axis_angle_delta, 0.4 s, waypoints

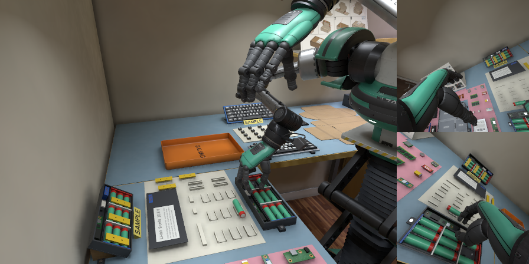R 420 -142 66, -6 4 -100, 96 -28 -7, 23, tips 15 26 125, 25 64 126, 7 65 125, -10 42 57, -22 41 51. L 518 -10 409, 0 0 -100, -100 0 0, 96, tips 15 12 123, 21 -106 124, 4 -106 125, -13 -107 122, -28 -104 102. Base. Camera 833 347 531, -39 -82 -41, -90 44 -3

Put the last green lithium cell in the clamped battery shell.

right position: 5.7 0.8 -1.8; rotation: -0.55 -0.61 0.57 4.4; gripper: 2.7; thumb: 0.0 -0.1 0.0; index: -0.1 0.3 -0.1; middle: 0.0 0.1 0.0; ring: 0.0 -0.1 0.8; little: 0.1 -0.1 0.7
left position: 0.1 0.0 -0.1; rotation: 0.15 0.69 0.71 0.1
base: 0.0 0.0 0.0
